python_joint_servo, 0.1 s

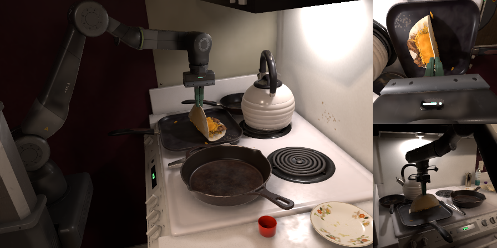R joints 66 45 57 2 81 -69, 244 -572 133, 0 8 -100, -5 100 8, 2. Torso joints 488. Camera -803 -416 557, 90 -8 -43, -14 -98 -10
arm.servo_j([1.159, 0.792, 0.999, 0.027, 1.419, -1.211])
arm.gripper.move(0.002)
torso.move(0.488)

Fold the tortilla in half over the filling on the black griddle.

arm.gripper.move(0.005)
